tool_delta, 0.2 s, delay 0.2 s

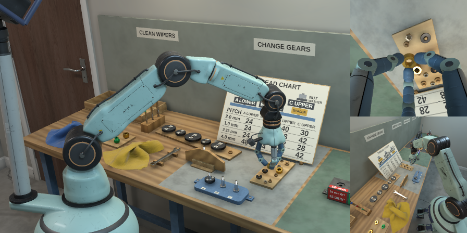R 286 780 1301, 1 100 1, -1 -1 100, 19, tips 0 -17 146, 16 10 146, -15 9 146. Base. Camera 863, -3 40 91, 100 7 0

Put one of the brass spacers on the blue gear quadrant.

R562472474501500485485t500507497i493496496m507495496
